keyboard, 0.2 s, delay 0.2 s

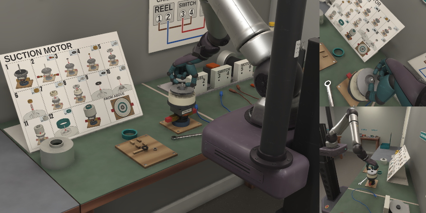R 91 658 1566, -3 100 0, -85 -3 53, 15, tips 17 26 106, 17 68 108, 6 43 74, -10 40 66, -22 39 59. Base. Camera 808, 1 43 90, 100 -2 0

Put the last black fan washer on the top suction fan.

> a25 f13 s39 e5 l1 z2
